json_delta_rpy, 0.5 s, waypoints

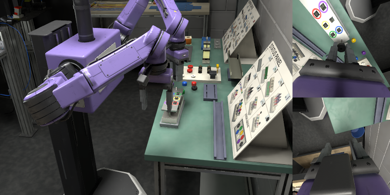R 420 -260 182, 0 0 -100, 100 6 0, 70. L 409 57 136, 0 0 -100, -75 66 0, 26. Camera 662 -1039 672, -29 82 -49, 95 31 -4

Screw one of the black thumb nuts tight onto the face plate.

{"right": {"position": {"x": -0.5, "y": 0.4, "z": 0.1}, "rotation": {"roll": 0.1, "pitch": -0.2, "yaw": 0.5}}, "left": {"position": {"x": -1.0, "y": 1.1, "z": -20.9}, "rotation": {"roll": -0.1, "pitch": 0.1, "yaw": 0.1}, "grip": 0.16}}
